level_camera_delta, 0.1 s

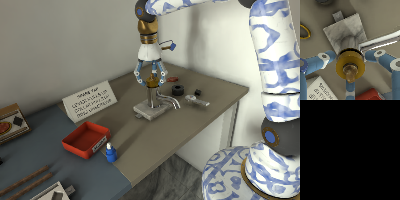R -20 341 686, 0 100 0, -19 0 -98, 58, tips 0 -37 146, 32 19 147, -32 20 146. Base. Camera 473, -5 53 84, 100 9 0

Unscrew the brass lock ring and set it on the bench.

R500500500500555501499t500500500i500500500m500499500 B500500500
